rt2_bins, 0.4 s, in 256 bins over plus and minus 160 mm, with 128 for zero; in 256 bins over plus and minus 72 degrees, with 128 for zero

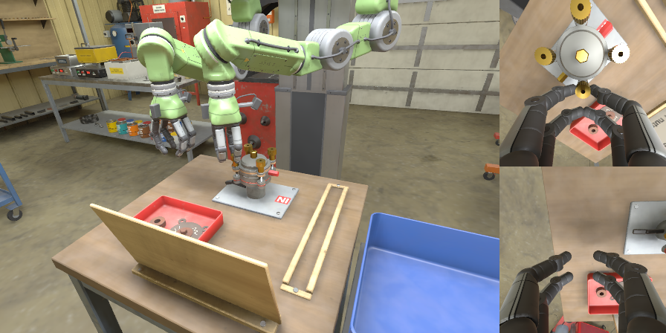R 451 -219 947, 0 0 -100, -1 100 0, 32, tips 18 -24 146, 18 24 147, -18 24 146, -18 -24 147. L 458 -46 955, 1 0 -100, 74 67 1, 15, tips 19 16 146, 18 -16 146, -18 -4 142, -18 7 142. Base. Camera 973 296 1251, -77 -42 -47, -45 89 -5

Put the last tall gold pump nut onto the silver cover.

0 128 128 128 128 128 128 191 128 128 128 128 128 128 128 128 128 128 128 128 117 125 128 128 128 38 253 128 128 128 128 128 128 128 128 128 128 128 128 128 128 128
